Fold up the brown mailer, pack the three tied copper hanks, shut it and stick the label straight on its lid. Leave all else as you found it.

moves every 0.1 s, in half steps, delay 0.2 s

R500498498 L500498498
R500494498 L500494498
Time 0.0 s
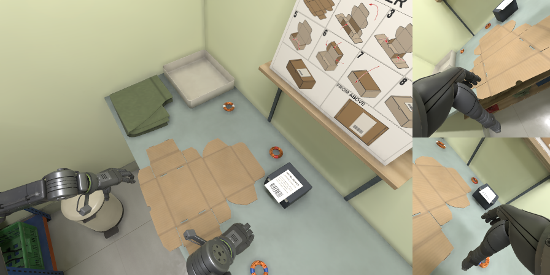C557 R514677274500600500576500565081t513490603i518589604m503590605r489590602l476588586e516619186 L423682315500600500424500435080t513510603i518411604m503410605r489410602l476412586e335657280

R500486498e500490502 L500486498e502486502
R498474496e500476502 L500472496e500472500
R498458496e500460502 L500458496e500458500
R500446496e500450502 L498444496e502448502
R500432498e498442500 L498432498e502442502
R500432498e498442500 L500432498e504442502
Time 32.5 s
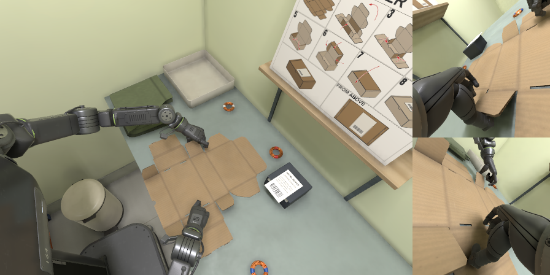C557 R487711299505598520524480595028t513511590i513567592m505537562r492534555l482533551e456669198 L490704368526596490411528536029t513489591i513433591m505463563r492466556l482467550e386659369

L539508425
L534532435500500500500t500499500
L525540450502500504500
L515526471
L503506492502500504500
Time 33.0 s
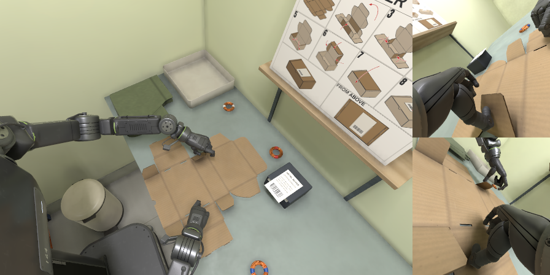C557 R487711299505598520524480595028t513511590i513567592m505537562r492534555l482533551e456669198 L497703354536592485415539535028t513489591i513433591m505463563r492466556l482467550e390663363

L486474525502500504500
L469454555503500506500
L452460582503498508500e465466549
Rt501499501 L439480599505500511500
L430500606506500519500
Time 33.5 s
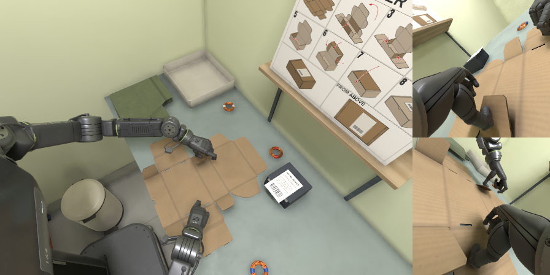C557 R487711299505598520524480595028t513511590i513567592m505537562r492534555l482533551e456669198 L496701357533594487413535536028t513488591i513433591m505463563r492466556l482467550e388660367

L430508604508500525500
L449508574506500521500
L472504538
Rt501499500 L489500511
hold
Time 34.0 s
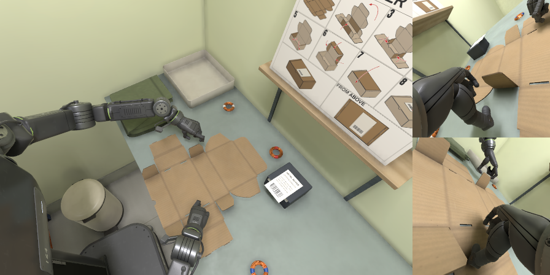C557 R487711299505598520524480595029t513511591i513567592m505537562r492534555l482533551e456669198 L483701377520598491410522537028t513488591i513433591m505463563r492466556l482467550e383654374

hold
hold
R510484501502498500500 L464498481
R522464504502496500500 L429498461
R533450507 L402498447
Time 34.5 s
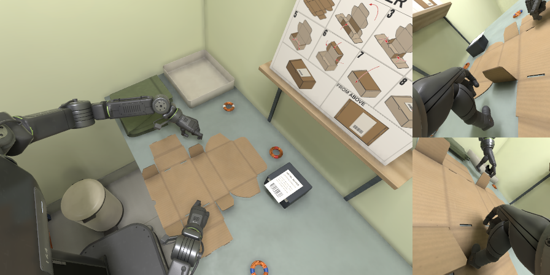C557 R487711299505598520523480595029t513510591i513567592m505537562r492534555l482533551e456669198 L481702377519598492409521537028t513488591i513433591m505463563r492466556l482467550e381654375

R542450506500496498500t500501500 L397498440
R552464503500496498500t499501500 L416502430
R562476500 L445512421
R568488498 L475524423
R571492496 L494536435
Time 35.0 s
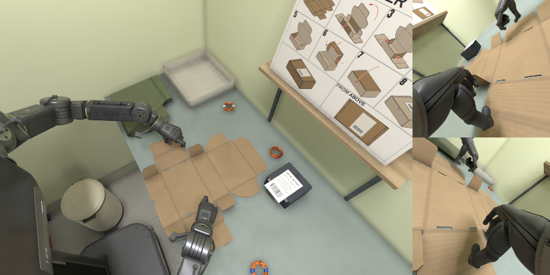C557 R497702300505598520521479596028t513511591i513567592m505537562r492534555l482533551e463664200 L463702365520598492409521537028t513488591i513433591m505463563r492466556l482467550e361652377

R571494496 L502544458500500500500
R572498501 L500548476
R582514524 L499534492
R586532546 L498518498
R561544556
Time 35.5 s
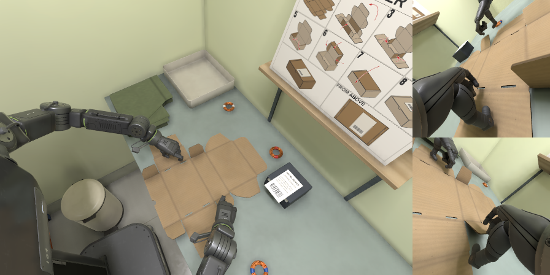C557 R513702301504598520520479596028t513511591i513567592m505537562r492534555l482533551e469660206 L462711357519598492409521537028t513488591i513433591m505463563r492466556l482467550e361657373

R527546553 Lt500501500
R495522550502500498500
R477492550508500497500
R469458553520502496500 Lt500502500
R465442557529502495500
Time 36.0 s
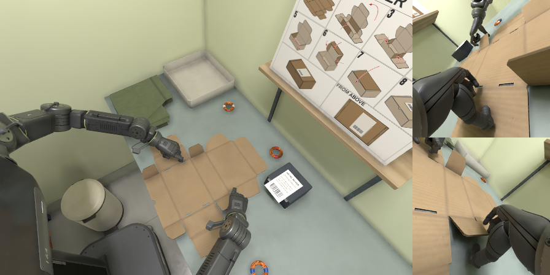C557 R520708312504597522520478595028t513511591i513567592m505537562r492534555l482533551e471660221 L462711357519598492409521537027t513488590i513433591m505463563r492466556l482467550e361657373

R460450565531500495500
R455474572525500494500
R457504572512500497500
R462528565502500498500 Lt501502500
R472536548498500500500
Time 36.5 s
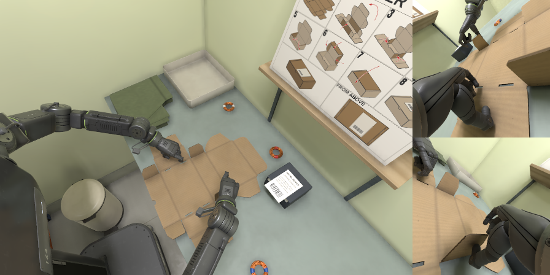C557 R512701326508592538520461590029t512511591i513567592m505537562r492534555l482533551e467664225 L463711357519598492409520537028t512488590i513433591m505463563r492466556l482467550e362657373

R481528528496500500500
R496502502496500502500
R510476479494500501500 L498504498t501503500
R529464446494500501500
R543466422494500501500t500500499
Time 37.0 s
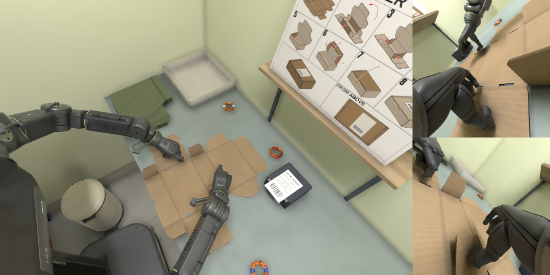C557 R509704331508593536520463591028t512511591i513567592m505537562r492534555l482533551e466664230 L463711357519598492409521537028t513488590i513433591m505463563r492466556l482467550e362657373

R550482398488500503500
R548496388482500504500
R529504386478500504500
R498506393480500504500t500499500 Lt501503500
R452506405486500503500
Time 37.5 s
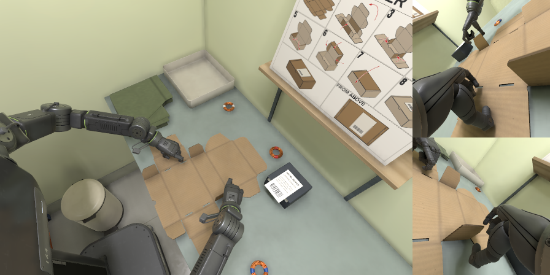C557 R518701311506596526520473594028t513512590i513567592m505537562r492534555l482533551e471661216 L463711357519598492409521537028t513489590i513433591m505463563r492466556l482467550e362657373

R419504422
R426500449
hold
R483500492
hold
